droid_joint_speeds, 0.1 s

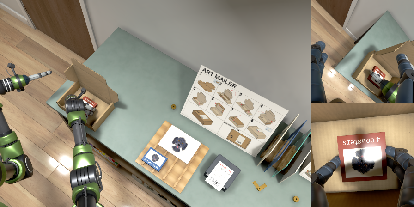R joints -51 45 42 16 -45 125, 560 348 826, 37 0 -93, 2 -100 1, 78, tips 0 -47 145, 12 48 147, -12 48 147. L joints 58 11 117 72 -92 88, 498 542 1020, 73 14 -67, 52 -76 40, 126, tips 0 75 145, 12 -74 146, -12 -74 146. Torso joints 583. Base. Camera 227 -335 2207, 36 26 -90, 58 -81 0

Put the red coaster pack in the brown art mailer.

[0.00, 0.02, -0.05, 0.01, 0.02, -0.01, 0.50, 0.000, 0.000, 0.000, 0.000, 0.000, 0.000, 0.000, 0.000, 0.000, 0.00, 0.01, -0.02, 0.00, 0.00, 0.00, 0.00, 0.000, 0.000, 0.000, 0.000, 0.000, 0.000, 0.000, 0.000, 0.000, -0.001, 0.000, 0.000, 0.00]
